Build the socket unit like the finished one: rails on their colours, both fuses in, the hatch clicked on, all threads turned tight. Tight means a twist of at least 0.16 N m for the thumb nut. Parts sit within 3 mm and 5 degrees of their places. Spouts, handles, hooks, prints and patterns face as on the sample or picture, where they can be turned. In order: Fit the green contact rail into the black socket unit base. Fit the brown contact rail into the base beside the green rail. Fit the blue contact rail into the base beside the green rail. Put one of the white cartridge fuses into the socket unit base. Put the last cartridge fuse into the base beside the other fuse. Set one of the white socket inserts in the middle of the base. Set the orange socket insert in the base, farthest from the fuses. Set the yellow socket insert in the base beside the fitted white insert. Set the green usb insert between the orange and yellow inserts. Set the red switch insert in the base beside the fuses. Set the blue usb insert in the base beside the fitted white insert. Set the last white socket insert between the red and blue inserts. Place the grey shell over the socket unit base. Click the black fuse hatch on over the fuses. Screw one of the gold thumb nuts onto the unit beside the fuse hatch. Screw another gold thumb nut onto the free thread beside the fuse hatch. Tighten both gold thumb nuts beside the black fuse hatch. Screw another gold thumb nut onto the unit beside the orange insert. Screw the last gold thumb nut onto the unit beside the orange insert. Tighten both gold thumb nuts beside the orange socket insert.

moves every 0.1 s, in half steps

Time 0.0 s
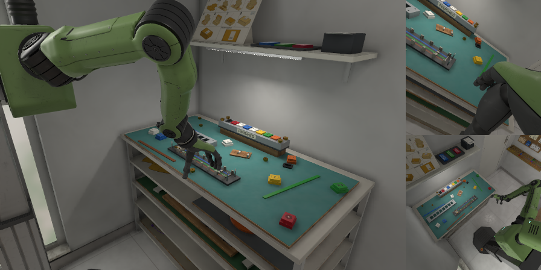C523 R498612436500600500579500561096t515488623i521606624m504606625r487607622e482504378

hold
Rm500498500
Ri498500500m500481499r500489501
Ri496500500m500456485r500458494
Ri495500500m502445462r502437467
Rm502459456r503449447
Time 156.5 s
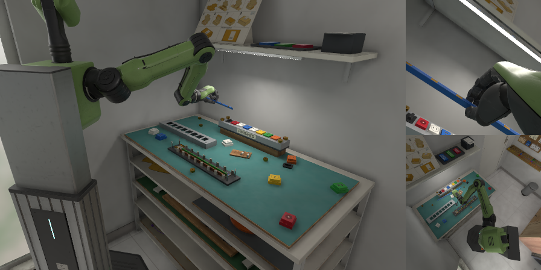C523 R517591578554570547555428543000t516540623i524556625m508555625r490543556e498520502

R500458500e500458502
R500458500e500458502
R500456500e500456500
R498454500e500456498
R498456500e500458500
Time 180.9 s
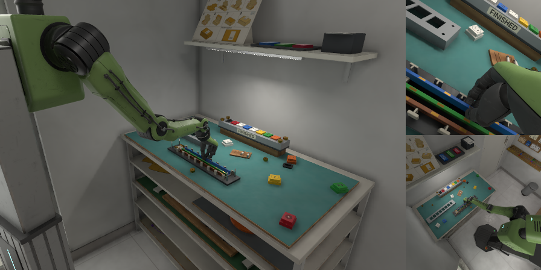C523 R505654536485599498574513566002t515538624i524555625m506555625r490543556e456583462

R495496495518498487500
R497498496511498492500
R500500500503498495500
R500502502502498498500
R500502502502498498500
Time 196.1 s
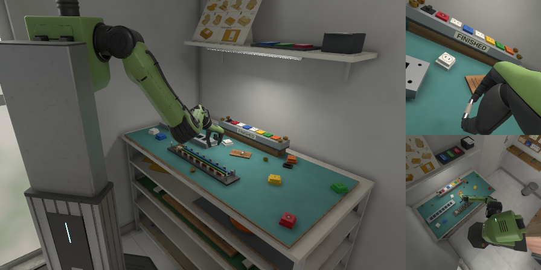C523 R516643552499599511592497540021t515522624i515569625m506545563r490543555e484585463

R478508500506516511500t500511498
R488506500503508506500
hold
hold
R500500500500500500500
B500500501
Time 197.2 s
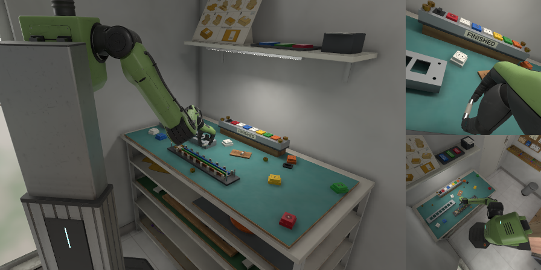C523 R504644556493599514591500541021t514522624i515569625m506545563r490543555e481587464

B471497581
B471497581
B474497573
R500500500 B478497562
B483498546
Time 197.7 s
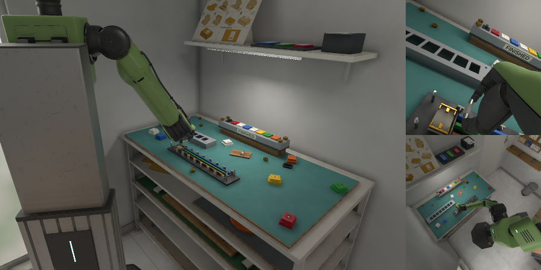C523 R477644566490599512578500562021t514522624i515569625m506545563r490543555e477587472

R500502500 B490498526
R502502500
R502502500
hold
hold
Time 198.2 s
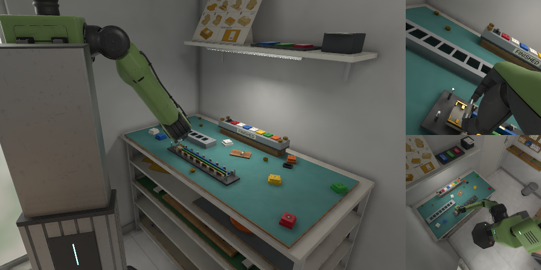C523 R471644568490599511575500566021t514522624i515569625m506545563r490543555e476587474

hold
hold
hold
hold
B500500500
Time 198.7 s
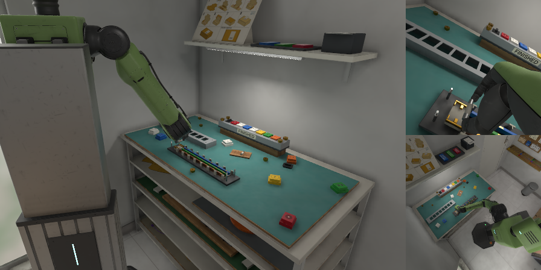C523 R472644567490599511575500566021t514522624i515569625m506545563r490543555e476587473

R502502500502500502500
R504504499504502501500
R502506500503502504500
R500510500
R500512500502500502500
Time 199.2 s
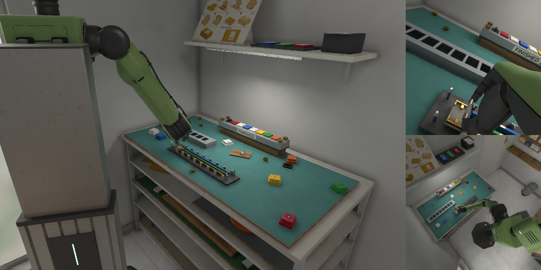C523 R472645567488598513576500565021t514522624i515569625m506545563r490543555e476587473

R500510500502500502500
R500512498
R500512498500500502500
R500510500502500502500
R500510500502500502500
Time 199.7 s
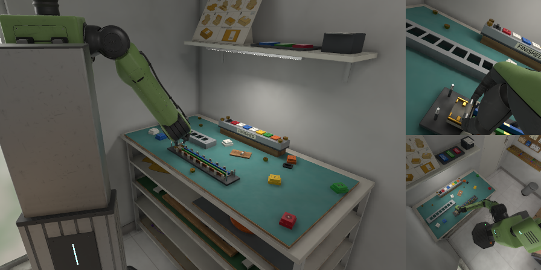C523 R472648567487598514576501565021t514522624i515569625m506545563r490543555e476587472

R500512498
R500512498500500502500
R500510500502500502500
R500508500
hold
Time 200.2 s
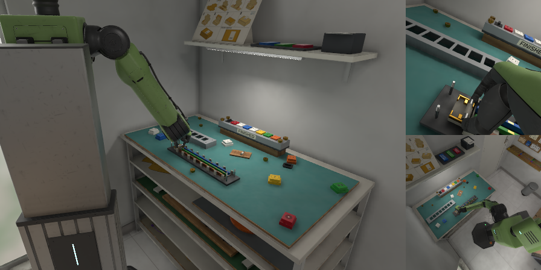C523 R472651567485598516576501565020t515522624i515569625m506545563r490543555e475587472

R500502500500500500500
hold
hold
Rt500505499i501494499
R500500500t501500500i500499500
R500496500t500498500i500502500
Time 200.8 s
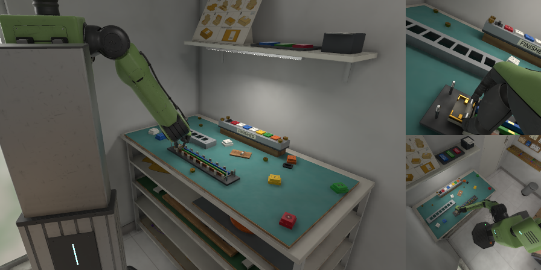C523 R472651567485598516576501566021t514522624i515570626m506545563r490543555e475588472

R500492500500500498500t500497500i500503500
R500488500498500498500t500496500i500504500
R500486500498500498500t500495500i500505500m500499503r500499503
R500490500500500498500t500498500m500499506r500498506
Rr500498508
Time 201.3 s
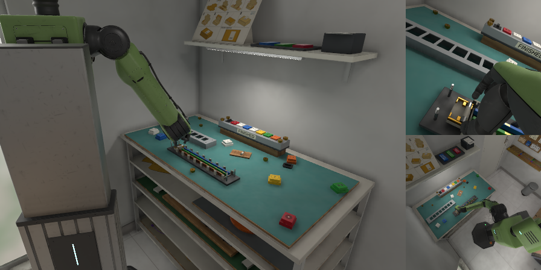C523 R472649567486598515576501565028t514517624i514576626m506544567r490541560e476587472

Rm500500506
Rt501500500m500500506r500500504
Rr500500503
hold
R498500502
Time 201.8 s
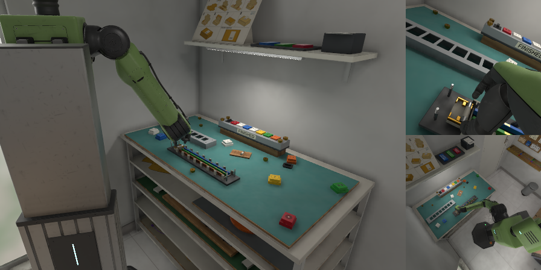C523 R472649567486598515576501565028t515517624i515577626m506544574r490540566e476587472

hold
hold
hold
R496496503498500498500t500505500i501494500
R494494503495500497500
R494496503496500499500i500494500
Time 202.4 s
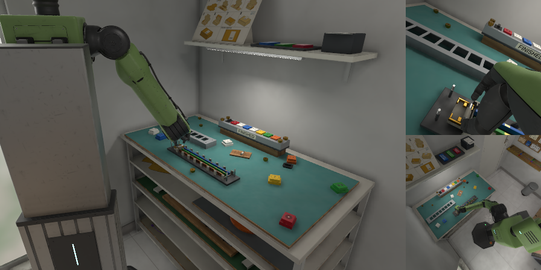C523 R472648568487598513576501566022t515521624i515572626m506544574r490540566e475588473

Rt500504500i500494500
Rt500504500i500494500
Rt500504500i500494500
Rt500504500i500494500
Rt499504500i500494500
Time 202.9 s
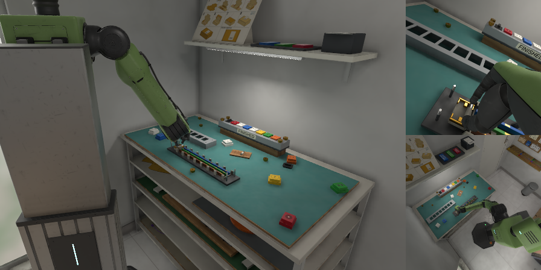C523 R471648568487598512576502565012t515526624i515563626m507544574r490540566e474588474

Rt500504500i501494500
R500502500t500505500i501494500
R500506500t500505500i501494500
R500508500502500502500t500505500i501494500
R500506500t500505500i501494499
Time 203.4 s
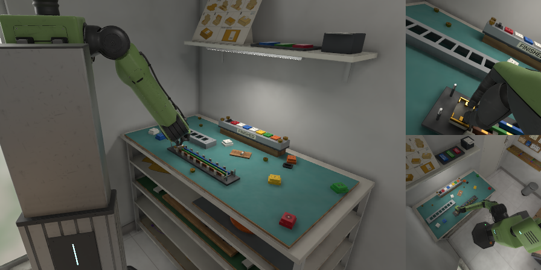C523 R471649568486598513576502565001t515533624i517555626m507544574r490540566e474588473

R502506498t500505500i500495499
R502508498t500505500
R502510498500500500500t500505500
R501514496t500506500
R503516493498502500500
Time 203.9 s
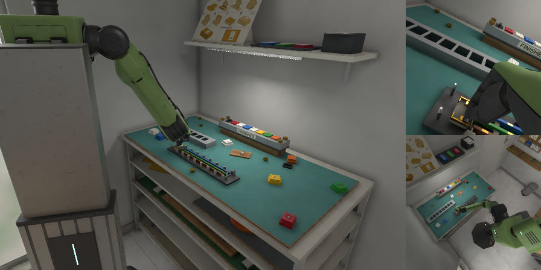C523 R471650568486598514575502566000t515539625i517551625m506544574r490540566e474588473

R505518493496502501500t500507497i501494498r500500499
R505518493t501512495i502488496m500500497r500500497
R505516493t501515494i503485494
Rm500500497r500500497
R505514495m500500497r500500497
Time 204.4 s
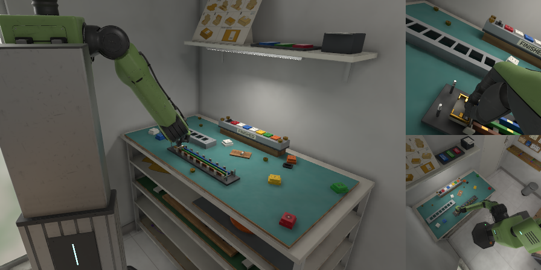C523 R471651567486598513576502565000t517541624i522549625m507544571r490541562e474588473

Rm500500497
R506508499r500500498
R506488499498502498500t499504498i495495497m500499500r500500501
R510464498499500494500t499487501i495510501m500500504r500500503
R522450500499494486500t499476501i495526501m500500506r500500505
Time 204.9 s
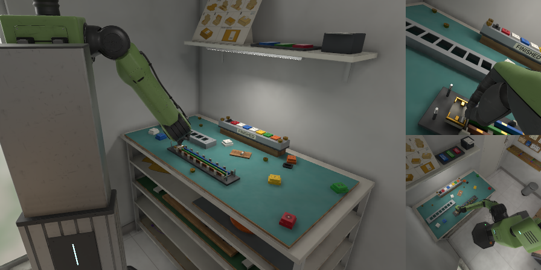C523 R472647567488598513576501565000t516539624i518551625m507543569r490540562e476587472

R538456497494488479500t499477500i497527500r500500504
R552468497491486475500
R567480498487486474500
R579488498485490472500
R589488496483494473500
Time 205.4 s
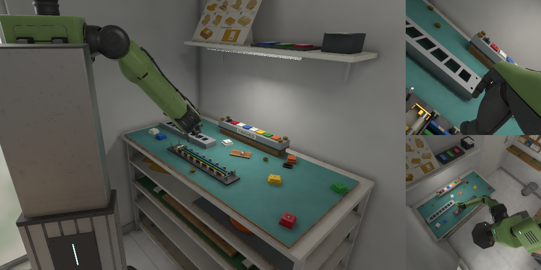C523 R491640565512599501567491574030t515516624i515578625m507543574r490540566e485580474

R595488495483498473500
R597490495484502477500
R597492495484506479500
R599492494482506479500
R601494496480506479500
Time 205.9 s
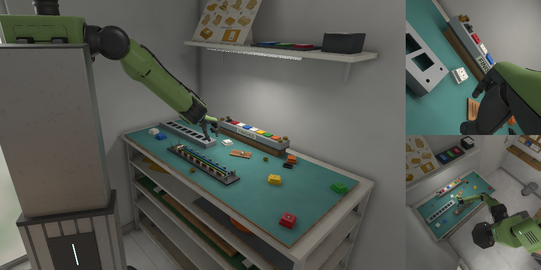C523 R516638563531594486566489574031t515515624i515578625m507543574r490540566e491574480

R599496496476504482500
R599496494475498484500
R598496492475494484500
R596498491475488486500
R590500492480484489500
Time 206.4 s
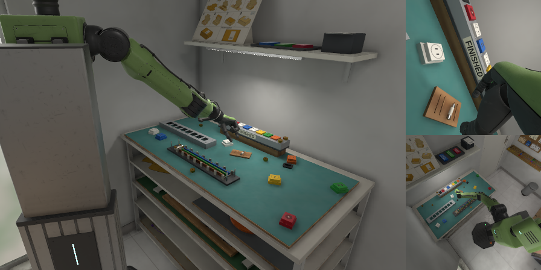C523 R546637561546582466562499579031t515515624i515578625m507543574r490540566e491571490

R572504493488486492500
R550506493495490497500
R524504496
hold
R500498498
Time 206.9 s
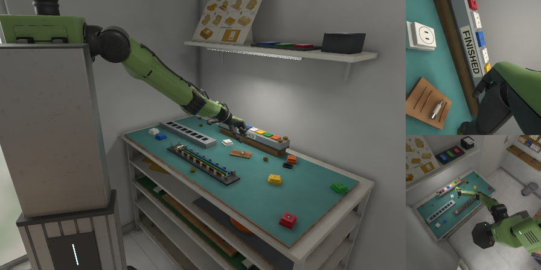C523 R555638560550580466557500582031t515515624i515578625m507543574r490540566e491569494

hold
R500500498
R500510498e502510498
R498526500e500526498
R498542500500500500500e498540500
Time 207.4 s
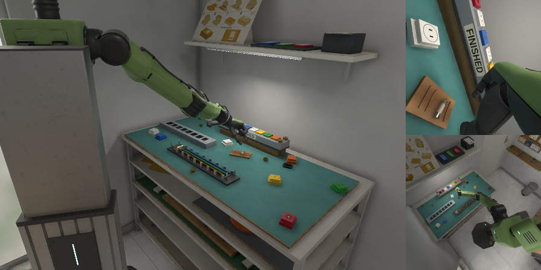C523 R555642559550580466557500582031t515515624i515578625m507543574r490540566e491571494

R500546502e500544500
R500542502e502544498
R498526500e502532498
R498510500e502512498
hold
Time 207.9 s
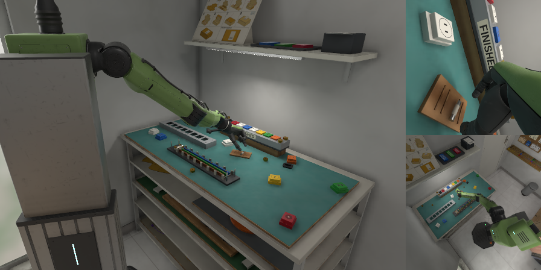C523 R555650560550580466557500582031t515515624i515578625m507543574r490540566e491580494

hold
R500500498
hold
R500504498
R499516496502498502500
R499528492503498504500
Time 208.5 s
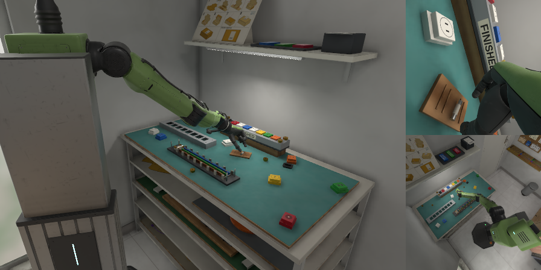C523 R555651559549580466556500583031t515515624i515578625m507543574r490540566e491581494

R499530494503500506500
R500524498503500506500
R500514500
hold
hold
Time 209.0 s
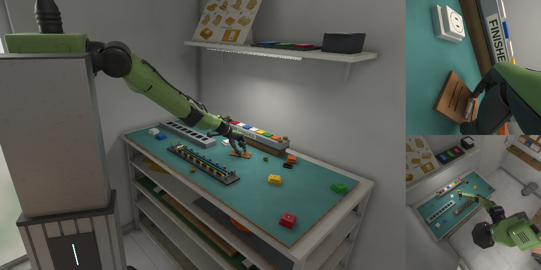C523 R555657559547582468556500583031t515515624i515578625m507543574r490540566e489582495

hold
Rt501505500i500495500
hold
Rt500505500
Rt500504500i500496500
Ri500496500
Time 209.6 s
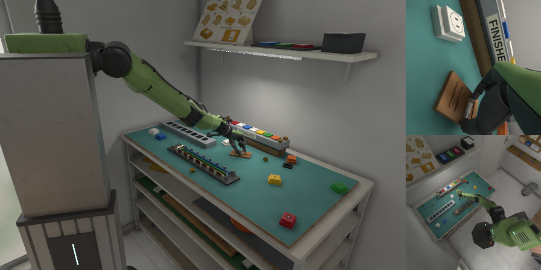C523 R555657559547582468556500583023t515521624i515574625m507543574r490540566e489582495

Rt500503500i500501500
Rt499500500i500499500
Rt500504499i500495499m500500499r500500499
Rt501508498i501490498m500500497r500500497
Rt501509498i501490498
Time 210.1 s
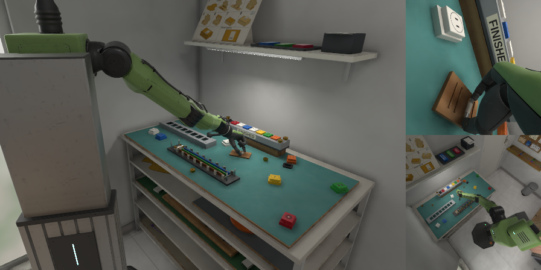C523 R555657559547582468556500583020t515523624i515571625m507543573r490540565e489582495

Rt501509499m500500497r500500497
Rm500500497r500500497
Rm500500497
Rm500500497r500500497
Rm500500497
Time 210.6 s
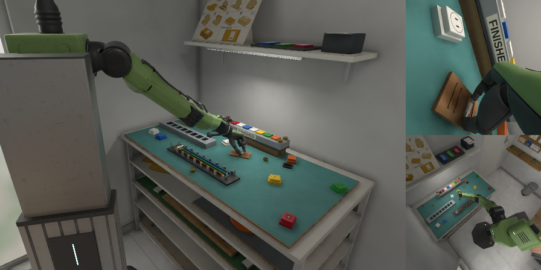C523 R555656559547582468556500583019t515523624i515571625m507544568r490541560e489582495

R500494500m500500497r500501497
R498476500499502496500
R488462502501504494500t500509498m500500497r500501498
R458460506502510498500
R428464509504516501500
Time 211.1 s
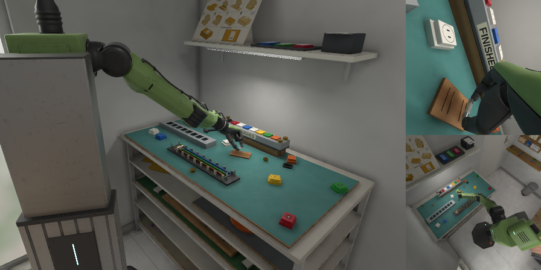C523 R548649560547582466561498579019t515523624i515571625m507544563r490542557e491581491

R411470512511518506500m500501499r500501499
R405478513518516509500
R404484511520512511500
R404486511523508512500
R403486512521504514500
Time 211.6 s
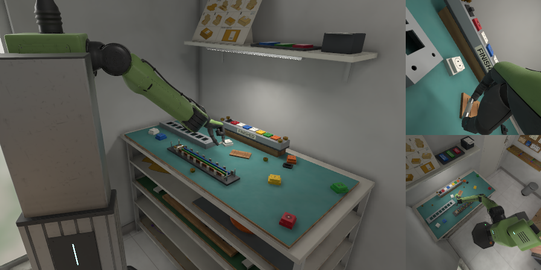C523 R522643563536590477570490571020t515523624i515571625m507545563r490543556e492583485

R401490512519500515500
R401492512517498517500
R403492512515496518500
R403494512513494518500
R403496512514496520500
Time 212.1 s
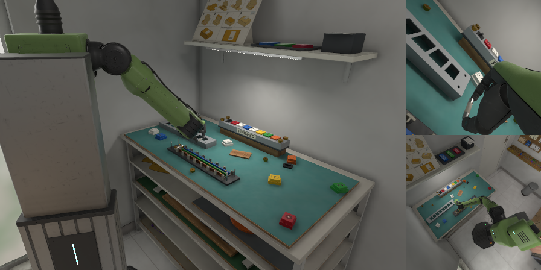C523 R495641567521597493569490572020t515523624i515571625m507545563r490543556e488588481

R403500512515500524500
R404502511515502526500
R412504510515506526500
R426508509513510524500
R447514508508510521500
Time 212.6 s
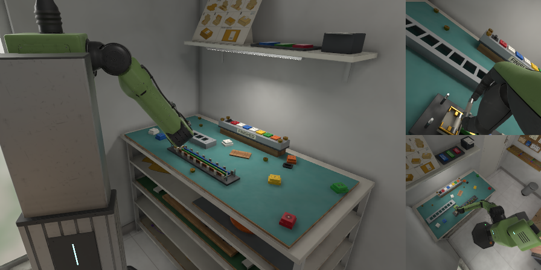C523 R472642570499600505574497567020t515523624i515571625m507545563r490543556e478596479

R466516504504508513500
R484512501501504508500
hold
R500500500
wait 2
R500502500
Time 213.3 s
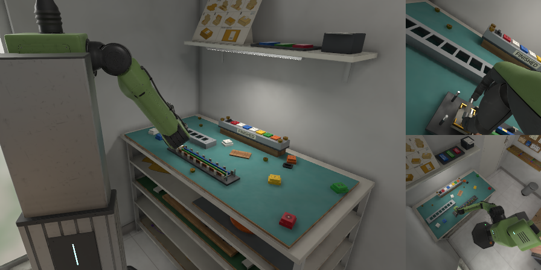C523 R469644571494600507576500565020t515523624i515571625m507545563r490543556e475598479

R500506498500498500500
R500508498
R500510498502500502500
R500512500
R500512500502500502500
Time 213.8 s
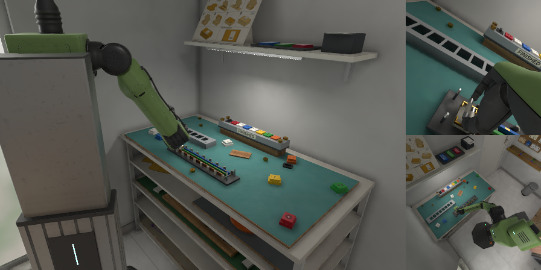C523 R469647570493599507576500565020t515523624i515571625m507545563r490543556e475599478

R500510500502500502500
R500512498502500502500
R500512498502500502500
R500512500502500502500
R500510500502500502500
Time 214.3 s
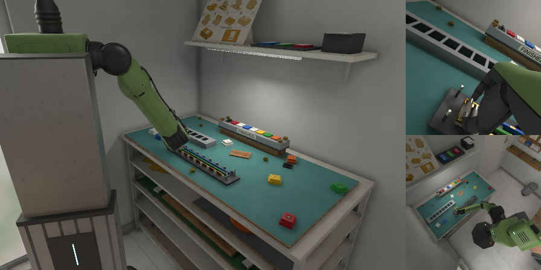C523 R469650570491599509575500566020t515523624i515571625m507545563r490543556e474599477

R500510500502500502500
R500508500
hold
hold
R500500498500500500500i501492499
R500500500t500504499i500496499
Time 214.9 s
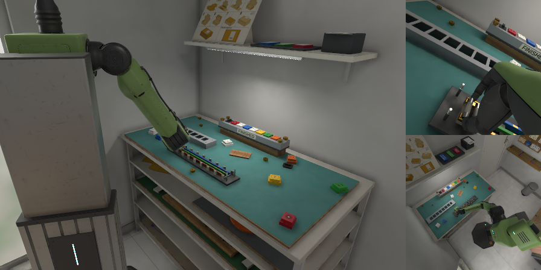C523 R469651570490599510575501566020t515524624i515572625m507545563r490543556e474599477

Rt500499500i500499500
R500496500498500498500t500498500i500501500
R500490500t500497500i500503500
R498488500500500498500t500497500i500504500
R498486500498500498500t500496500i500502500m500499504r500499504
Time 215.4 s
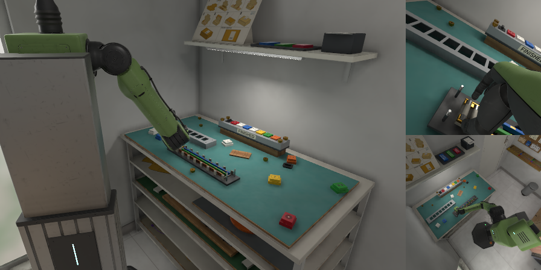C523 R469649570492599509575500566025t515520624i515575625m507545563r490543556e474599477

Ri500501500m500498507r500498506
Ri500501500m500499509r500497507
R500500500500500500500r500499505
Rm500501504r500500504
Rt500504500i500496500m500501503r500500503
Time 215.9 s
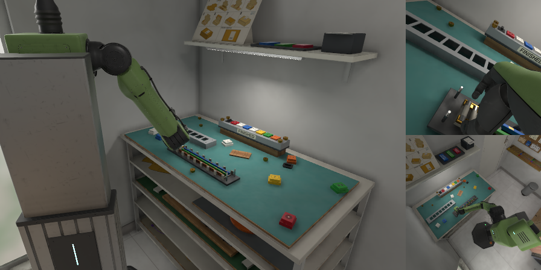C523 R469649570492599508575500566027t515518624i515576625m507543573r490540565e474599478

R498498502t500505500r500500502
R497496505i500496500
R497496505t500504500i500496500
Rt500503500i500496500
Rt500503500i500496500
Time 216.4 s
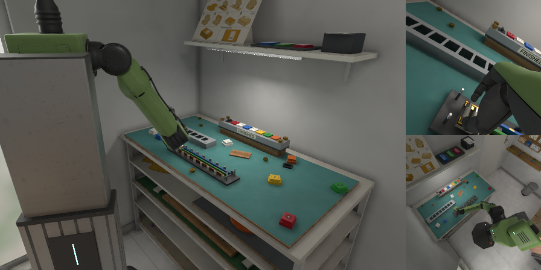C523 R468648571492599508576500566018t515524624i515569625m507544574r490540566e474599478

Rt500503500i500496500
Rt500504500i500496500
Ri500496500
Rt500504500i500496500
R500502500t500504500i500496500
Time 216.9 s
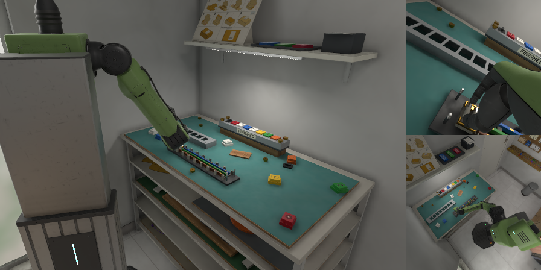C523 R468648571492599508575500566010t515529624i515563625m507544574r490540566e474599478

R500506500t500504500i500496500
R500508500500500502500t500504500i500496500
R500508500502500502500t500504500i501496500
R500508498t500504500i501496500
R500508498500500502500t500504500i501496500
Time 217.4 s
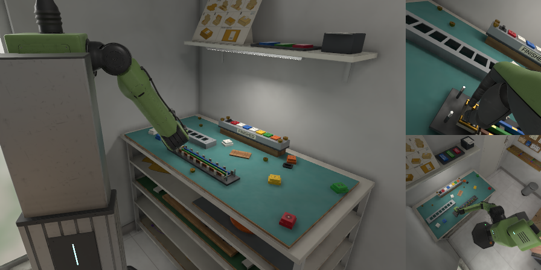C523 R469650571491599509575501566000t515535624i516557625m507544574r490540566e474599478

R500508498t500504500i500496500
R502508498t500504500i500496500
R503510495t499504500i500495500
R505510495498502500500t499504500
R505512495t499504500
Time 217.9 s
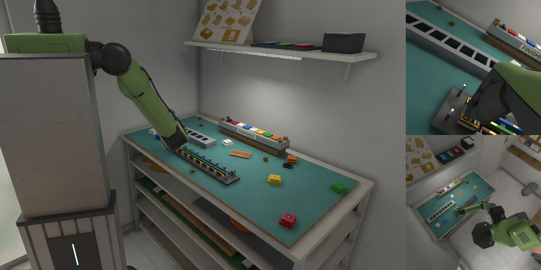C523 R468651570490599510576501565000t516540625i516552626m507544574r490540566e474599477

Rt500505498i501493498m500500499r500500499
Rt500511496i502487495m500500497r500500497
Rt501515494i503483493
Rm500500497r500500497
R506508497t501514495i503485494m500500497r500500498
